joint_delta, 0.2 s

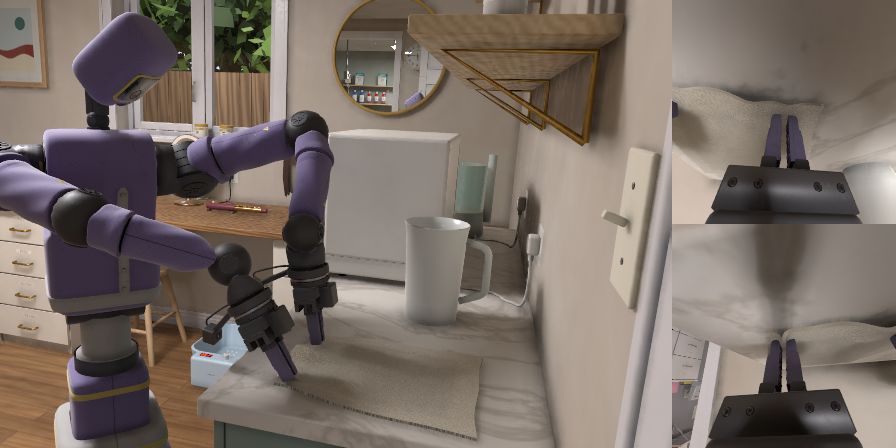R joints 86 -22 -108 43 -102 45 -149, 432 201 898, 39 36 -85, -69 73 0, 5. L joints -44 129 13 110 90 -43 90, 343 296 900, 13 12 -98, -70 72 -1, 6. Torso joints 369. Camera 1111 -112 1280, -85 48 -21, 49 87 4

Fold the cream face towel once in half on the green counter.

R495496499493501498496501 L534485488512509483482525
